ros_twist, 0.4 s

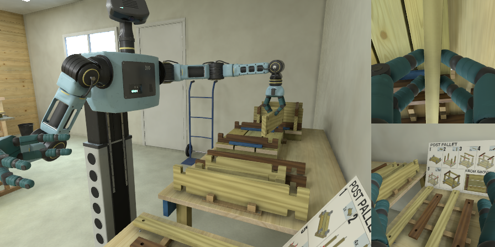R 293 -489 242, 87 49 -7, 48 -87 -12, 112, tips 19 -66 131, 19 66 131, -19 66 131, -19 -66 131. L 572 465 221, 0 7 -100, 100 -5 -1, 11, tips 19 13 130, 19 -14 131, -19 -14 131, -19 13 131. Base. Camera 758 -715 399, -50 84 -20, 86 51 -1

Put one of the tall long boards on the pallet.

right_twist: {linear: {x: 0.000, y: 0.000, z: 0.000}, angular: {x: 0.00, y: 0.00, z: 0.00}}
right_gripper: {position: 0.112}
right_thumb: {thumb_x: 0.000, thumb_y: 0.000, thumb_z: 0.000}
right_index: {index_x: 0.000, index_y: 0.000, index_z: 0.000}
right_middle: {middle_x: 0.000, middle_y: 0.000, middle_z: 0.000}
right_ring: {ring_x: 0.000, ring_y: 0.000, ring_z: 0.000}
left_twist: {linear: {x: 0.002, y: 0.046, z: -0.032}, angular: {x: -0.02, y: 0.00, z: 0.14}}
left_gripper: {position: 0.000}
left_thumb: {thumb_x: 0.000, thumb_y: 0.002, thumb_z: 0.002}
left_index: {index_x: 0.000, index_y: 0.001, index_z: -0.003}
left_middle: {middle_x: 0.000, middle_y: 0.001, middle_z: -0.003}
left_ring: {ring_x: 0.000, ring_y: 0.000, ring_z: 0.000}
cmd_vel: {linear: {x: 0.000, y: 0.000}, angular: {z: 0.000}}
